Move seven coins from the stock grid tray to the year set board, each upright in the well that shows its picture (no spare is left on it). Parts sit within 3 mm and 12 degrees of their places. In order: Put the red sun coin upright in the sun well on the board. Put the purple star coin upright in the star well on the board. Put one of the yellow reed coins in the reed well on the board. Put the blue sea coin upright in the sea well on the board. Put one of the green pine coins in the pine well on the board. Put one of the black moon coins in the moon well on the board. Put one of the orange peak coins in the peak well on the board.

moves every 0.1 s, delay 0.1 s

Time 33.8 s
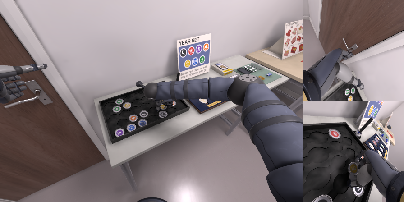C547 R516637368500600500566500575025t516519607i516575608m507544568r490540561l479540555e572565322 L410555327516537592591460501096t515512623i521394624m504394625r487393622l472396602e365557244

R502468500m500500497r500501497l500501498
R507463500500496500500
R515471502500487500500e528479494
R521484503500478500500m500501498r499501499l500501499e536483490
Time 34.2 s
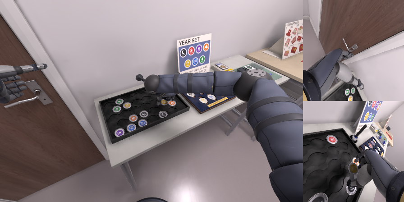C547 R518626368500600500564500577025t516519607i516575608m507544565r491541557l479541552e575559322 L410555327516537592591459501096t515512623i521394624m504394625r487393622l472396602e365557244

R526492504500472500500
R529496504500470500500
R531498504500469500500r500502499
R531498505500469501500
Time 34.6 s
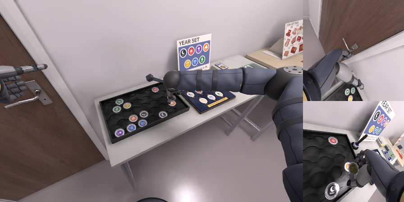C547 R528621370501600500530500595026t516519607i516575608m507545563r490542556l478542551e593554315 L410555327516537591591460501096t515512623i521394624m504394625r487393622l472396602e365557244

R531499505500469501500e540495472
R531499504500468500500
R531499504500468500500
R530500504499470500500
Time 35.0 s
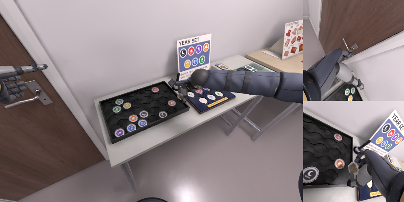C547 R541621372500600500482500598026t516519607i516575608m507545563r490543556l478542551e611553304 L410555327516537592591460501096t515512623i521394624m504394625r487393622l472396602e365557244

R528500505500473500500
R526500505500474500500
R525501504500474500500
R525501504500473500500
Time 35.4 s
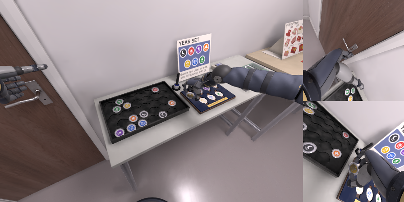C547 R554621375500600499443501582026t516519607i516574608m507545563r490543556l478542551e619553297 L410555327516537592591460501096t515512623i521394624m504394625r487393622l472396602e365557244

R528502504500472500500e501519498
R529502504500470500500e497518503
R527503503500468500500
R522502504500468500500
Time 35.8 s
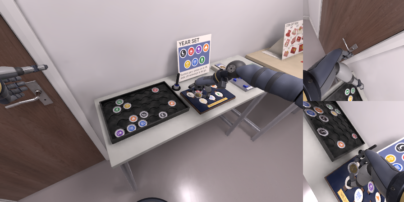C547 R566622377500600499415501552026t516519607i516574608m507545563r490543556l478542551e619560296 L410555327516537592591460501096t515512623i521394624m504394625r487393622l472396602e365557244

R518510503500475500500
R516520502500486500500
R512519501500494500500
R506510501
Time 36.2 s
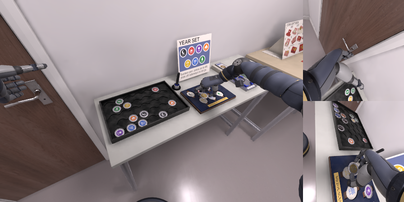C547 R575626378500600500402500519026t516519607i516574608m507545563r490543556l478542551e614565301 L410555327516537591591459501096t515512623i521394624m504394625r487393622l472396602e365557244

R501504500
hold
hold
R500499500t502507499
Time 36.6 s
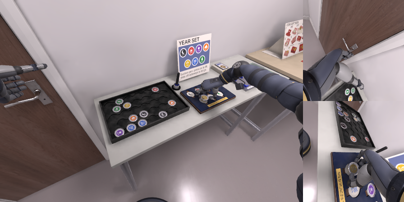C547 R576629378500600500402500517026t516519607i516575608m507545563r490543556l478542551e613566302 L410555327516537592591460501096t515512623i521394624m504394625r487393622l472396602e365557244

hold
hold
R500506500
R500512500
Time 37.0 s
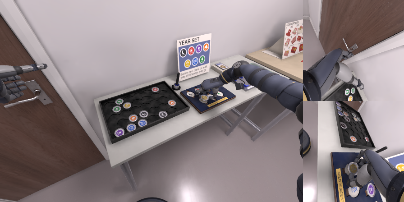C547 R576629378500600500402500518026t518519607i516575608m507545563r490543556l478542551e613566302 L410555327516537592591460501096t515512623i521394624m504394625r487393622l472396602e365557244

R500513500
R500510500
R500505500t499506498
hold
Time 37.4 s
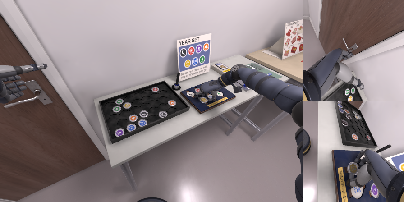C547 R576634378500600500402500518026t518519607i516575608m507545563r490543556l478542551e612568302 L410555327516537591591460501096t515512623i521394624m504394625r487393622l472396602e365557244

R500501499
hold
hold
Rt500503499i500497499
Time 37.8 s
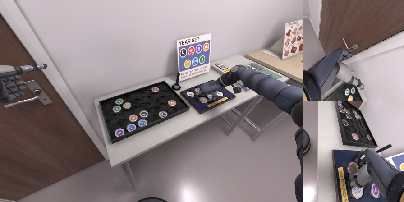C547 R576634378500600500402500518026t517519607i516574608m507545563r490543556l478542551e612569302 L410555327516537592591460501096t515512623i521394624m504394625r487393622l472396602e365557244

R500501500t501500500i500499500
Rt499499500i500502500
Rt499497501i500503500
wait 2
Rt500497501i500501500
hold
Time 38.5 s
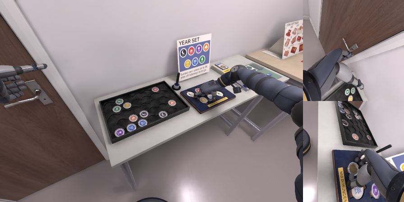C547 R576634378500600500402500518029t516517607i516577608m507545563r490543556l478542551e612569302 L410555327516537592591460501096t515512623i521394624m504394625r487393622l472396602e365557245

R501499500t500497502
R501495500
R499485499e504490498
R494470498t500500499i499501500m500499503r500498502l500499501e506483498
R483468493500498500500t500501498m500499507r500499504l501497503
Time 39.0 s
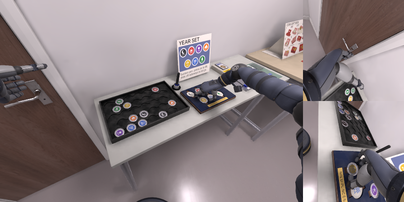C547 R576631378500600500402500517032t516514609i516578607m507545563r490543556l478542551e612567302 L410555327516537591591460501096t515512623i521394624m504394625r487393622l472396602e365557244

R468478485500494500500m500498507r500498507l501498505
R458489481500492500500m500500506l500499503
R454494481500492500500m500500505r500500503l500500502
R453496480500492500500r500500502l500500502e496497504
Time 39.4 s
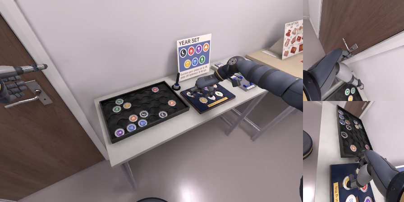C547 R564621373500600500401500510030t516515607i516579608m507543571r490541562l479539556e615563301 L410555327516537592591460501096t515512623i521394624m504394625r487393622l472396602e365557244

R453497480500492500500r500500502e493495507
R453498479500493501500l501500502e491497509
R453498479500493501500r500500502e489499510
R454499479500492500500r500499501l500500502e486500512
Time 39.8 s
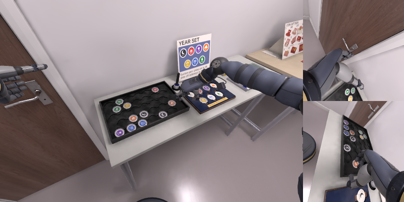C547 R543620363500600500400500499031t516515607i516579608m507543574r490541565l479539558e612561303 L410555327516537592591460501096t515512623i521394624m504394625r487393622l472396602e365557244

R453500480500492500500r500499501e484500513
R453501480500492501500e480501515
R454501479499492501500e478502515
R454502479500492500500e475501516
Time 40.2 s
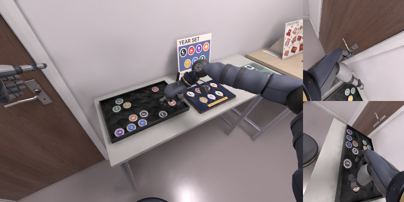C547 R523620354500600500401500487031t516515607i516579608m507543574r490540566l478539560e605561309 L410555327516537591591460501096t515512623i521394624m504394625r487393622l472396602e365557244

R454504479500493500500e473503516
R453503480500492501500e470502516
R454504480500491500500
R462511483500493500500
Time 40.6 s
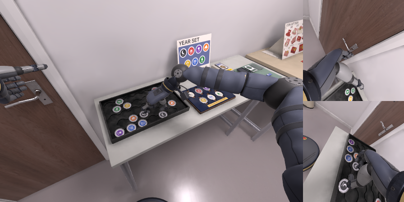C547 R502621345500600500403500475031t516515607i516579608m507543574r490540566l478539560e593562316 L410555327516537591591460501096t515512623i521394624m504394625r487393622l472396602e365557244

R474522488
R486522493500499501500
R495513498
R500505500
